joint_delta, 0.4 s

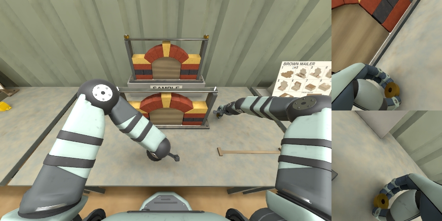R joints 118 33 17 82 19 4 -24, 616 -368 14, 0 0 -100, 97 -23 0, 23, tips 13 21 104, 20 57 105, 5 57 105, -8 34 54. L joints 117 -5 53 127 62 32 32, 394 11 15, 0 1 -100, -99 12 0, 23, tips 13 -22 104, 20 -58 105, 5 -57 105, -8 -34 54. Torso joints 722. Base. Head 0 48. Camera 135 -2 603, 67 0 -74, 0 -100 0

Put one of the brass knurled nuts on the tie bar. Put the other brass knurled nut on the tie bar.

R584517480537520464480484t501516495i499491498m500492497r500500498 L573582528511478429422485t501489497i499507498m500506498r500500498 B500500500
